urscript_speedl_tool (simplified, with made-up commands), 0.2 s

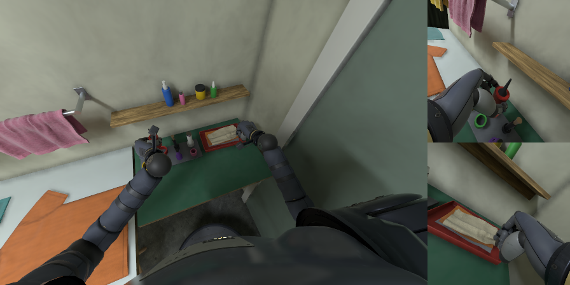R 126 575 479, -19 91 37, -27 -41 87, 0, tips 21 44 80, 18 48 124, 6 44 74, -10 40 66, -23 39 59. L -260 489 378, 5 57 82, 100 0 -6, 21, tips 15 -22 124, 15 -72 125, 7 -44 63, -10 -42 56, -22 -41 51. Base. Camera 651, 0 81 59, 100 0 0

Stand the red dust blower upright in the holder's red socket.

right: speedl(in_tool([0.000, 0.000, 0.000, 0.00, 0.00, 0.00]), a=5)
right: rq_move(255)
right: set_thumb([0.000, 0.000, 0.000])
right: set_index([0.000, 0.000, 0.000])
right: set_middle([0.000, 0.000, 0.000])
right: set_ring([0.000, 0.000, 0.000])
right: set_little([0.000, 0.000, 0.000])
left: speedl(in_tool([-0.069, -0.024, 0.112, 0.06, 0.00, -0.04]), a=5)
left: rq_move(240)
left: set_thumb([0.000, 0.000, 0.000])
left: set_index([0.000, 0.000, 0.000])
left: set_middle([0.000, 0.000, 0.000])
left: set_ring([0.000, 0.000, 0.000])
left: set_little([0.000, 0.000, 0.000])
set_base([0.000, 0.000, 0.00])
